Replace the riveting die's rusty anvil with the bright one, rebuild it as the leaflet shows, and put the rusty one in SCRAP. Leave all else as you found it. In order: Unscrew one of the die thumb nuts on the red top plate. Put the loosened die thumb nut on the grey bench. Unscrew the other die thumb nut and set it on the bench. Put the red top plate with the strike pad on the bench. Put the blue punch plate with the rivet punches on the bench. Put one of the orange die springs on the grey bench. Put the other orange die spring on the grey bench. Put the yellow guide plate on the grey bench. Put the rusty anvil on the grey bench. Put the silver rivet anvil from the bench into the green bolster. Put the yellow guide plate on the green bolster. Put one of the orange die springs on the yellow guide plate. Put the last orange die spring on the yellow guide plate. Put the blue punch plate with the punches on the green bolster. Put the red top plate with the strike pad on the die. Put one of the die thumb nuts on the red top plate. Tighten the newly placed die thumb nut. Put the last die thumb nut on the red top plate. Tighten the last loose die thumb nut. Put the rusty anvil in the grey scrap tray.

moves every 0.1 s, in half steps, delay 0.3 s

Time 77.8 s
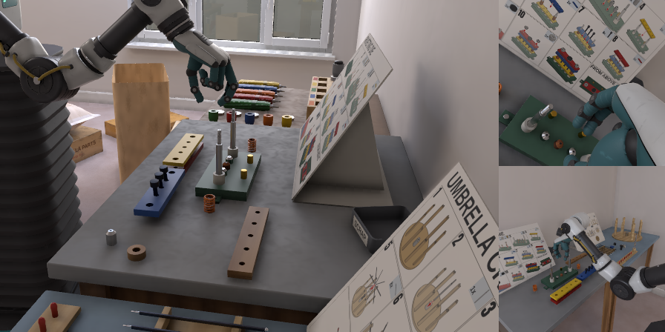C523 R483566491499600500599501484028t516527623i523571624m506570624r490540564l479539558e394563511

R499516502
hold
hold
hold
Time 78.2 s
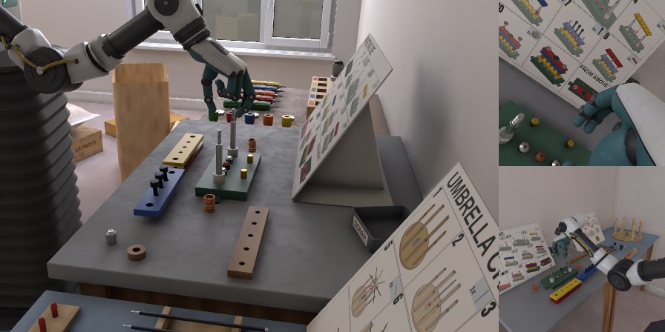C523 R490570485499600500599501484040t515519624i523574626m506574625r490540566l478540559e398557508

hold
hold
R498498503
hold
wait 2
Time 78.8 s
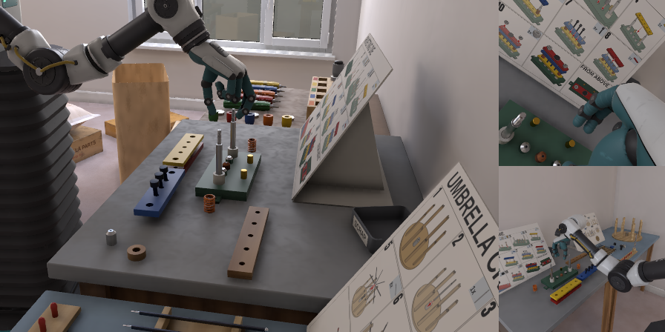C523 R490570485500600500599500484040t515519624i523574626m506574625r490540566l478540559e398558508

R499524502t500506500i500494500m500496500
R499556502
R499582502t500505500i500495500m500496500
R499586502t501500500i500499500m501500500
R498584503t500504499i500497499m500498500r500500499
